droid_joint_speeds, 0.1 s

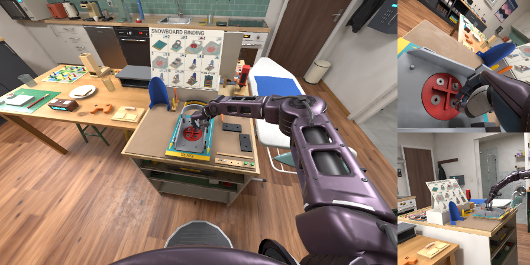R joints 88 21 -113 74 100 -30 -7, 582 9 67, 0 -1 -100, 56 83 -1, 4, tips 13 30 104, 21 46 105, 5 47 106, -9 34 52, -18 34 47. Torso joints 715. Base. Head 0 50. Camera 129 -1 571, 64 0 -77, 0 -100 0

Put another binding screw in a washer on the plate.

[-0.05, -0.01, 0.01, -0.03, -0.01, 0.02, -0.02, 1.00, 0.000, 0.000, 0.000, 0.000, 0.000, 0.000, 0.000, 0.000, 0.000, 0.000, 0.000, 0.000, 0.000, 0.000, 0.000, 0.000, 0.000, 0.000, 0.00, 0.00, 0.00]
